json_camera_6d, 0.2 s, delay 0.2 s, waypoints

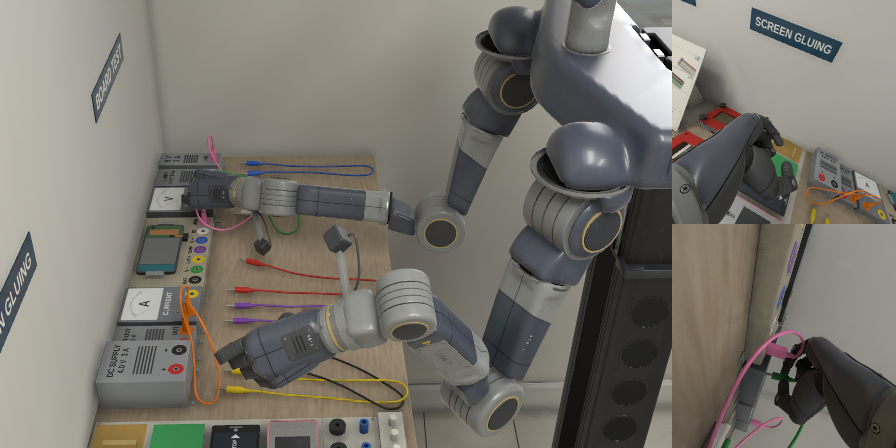R -270 -67 1805, -27 -19 94, -96 7 -26, 0, tips 17 36 106, 20 56 108, 7 45 63, -10 43 56, -22 42 51. L -120 153 1142, -52 15 84, 76 -35 54, 14, tips 17 -27 106, 17 -68 108, 6 -44 74, -10 -40 66, -21 -39 60. Base. Camera 999, 1 -84 -55
{"right": {"position": [-0.270, -0.067, 1.805], "rotation": [0.015, 0.978, 0.207, -0.962, 0.070, -0.265], "gripper": 0.000, "thumb": [0.017, 0.036, 0.106], "index": [0.020, 0.056, 0.108], "middle": [0.007, 0.045, 0.063], "ring": [-0.010, 0.043, 0.056], "little": [-0.022, 0.042, 0.051]}, "left": {"position": [-0.120, 0.153, 1.142], "rotation": [-0.378, -0.923, -0.069, 0.763, -0.353, 0.542], "gripper": 0.014, "thumb": [0.017, -0.027, 0.106], "index": [0.017, -0.068, 0.108], "middle": [0.006, -0.044, 0.074], "ring": [-0.010, -0.040, 0.066], "little": [-0.021, -0.039, 0.060]}, "base": [0.000, 0.000, 0.000]}

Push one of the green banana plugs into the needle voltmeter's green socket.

{"right": {"position": [-0.268, -0.059, 1.811], "rotation": [0.008, 0.986, 0.164, -0.961, 0.053, -0.272], "gripper": 0.000, "thumb": [0.021, 0.059, 0.091], "index": [0.023, 0.033, 0.090], "middle": [0.007, 0.045, 0.063], "ring": [-0.011, 0.042, 0.056], "little": [-0.021, 0.041, 0.052]}, "left": {"position": [-0.120, 0.152, 1.142], "rotation": [-0.378, -0.923, -0.069, 0.763, -0.353, 0.542], "gripper": 0.015, "thumb": [0.016, -0.027, 0.107], "index": [0.018, -0.068, 0.108], "middle": [0.006, -0.044, 0.074], "ring": [-0.010, -0.040, 0.066], "little": [-0.021, -0.039, 0.060]}, "base": [0.000, 0.000, 0.000]}
